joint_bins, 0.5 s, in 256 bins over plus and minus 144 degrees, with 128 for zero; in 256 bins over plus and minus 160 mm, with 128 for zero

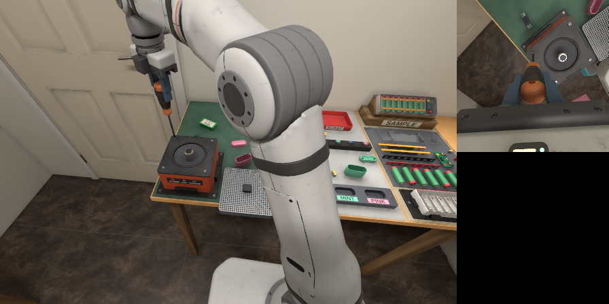R joints -45 25 67 0 88 -103, 469 407 267, 1 0 -100, -53 -85 0, 31. Torso joints 352. Base. Head 8 48. Camera 1 160 580, 66 9 -74, 14 -99 0

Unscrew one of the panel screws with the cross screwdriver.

128 128 126 128 130 130 50 128 128 128 128 128 128
